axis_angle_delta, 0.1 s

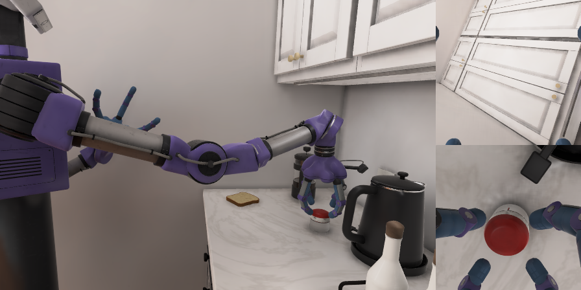R 800 -412 1001, 13 4 -99, -97 23 -12, 74, tips 0 -48 178, 46 0 178, 0 46 178, -46 0 178. L 336 80 1297, 23 -68 70, -39 -72 -57, 195, tips 0 110 179, 110 0 179, 0 -110 179, -110 0 179. Camera 30 -904 1350, 57 80 -18, 82 -57 3

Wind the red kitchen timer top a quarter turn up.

right position: 0.4 0.0 -1.9; rotation: 0.44 0.90 0.00 2.5; gripper: 7.7; thumb: 0.0 0.0 0.1; index: 0.2 0.0 0.0; middle: 0.0 0.3 0.1; ring: -0.1 0.0 0.1
left rotation: 0.67 -0.53 -0.52 0.1; index: 0.0 0.0 0.0
